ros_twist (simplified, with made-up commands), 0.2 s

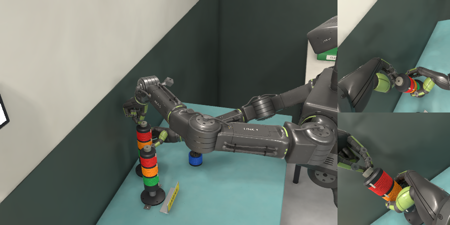R 662 217 938, 33 92 -20, 94 -34 0, 49, tips 15 14 124, 22 77 125, 5 79 126, -12 79 121, -28 88 110. L 667 219 1049, 0 1 -100, -95 32 0, 0, tips 8 -45 121, 23 -58 126, 6 -58 125, -10 -42 59, -21 -40 54. Base. Camera -76 1110 1798, 48 -70 -53, -85 -53 -6

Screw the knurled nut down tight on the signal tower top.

right_twist: {linear: {x: 0.000, y: 0.000, z: 0.000}, angular: {x: 0.00, y: 0.00, z: 0.00}}
right_gripper: {position: 0.034}
right_thumb: {thumb_x: 0.000, thumb_y: 0.000, thumb_z: 0.000}
right_index: {index_x: 0.000, index_y: 0.000, index_z: 0.000}
right_middle: {middle_x: 0.000, middle_y: 0.000, middle_z: 0.000}
right_ring: {ring_x: 0.000, ring_y: 0.000, ring_z: 0.000}
right_little: {little_x: 0.000, little_y: 0.000, little_z: 0.000}
left_twist: {linear: {x: -0.003, y: -0.002, z: 0.021}, angular: {x: 0.00, y: 0.00, z: 0.00}}
left_gripper: {position: 0.006}
left_thumb: {thumb_x: 0.001, thumb_y: 0.005, thumb_z: 0.002}
left_index: {index_x: 0.001, index_y: 0.002, index_z: 0.000}
left_middle: {middle_x: 0.001, middle_y: 0.000, middle_z: 0.002}
left_ring: {ring_x: 0.000, ring_y: 0.003, ring_z: 0.007}
left_little: {little_x: -0.001, little_y: 0.004, little_z: 0.014}
cmd_vel: {linear: {x: 0.000, y: 0.000}, angular: {z: 0.00}}
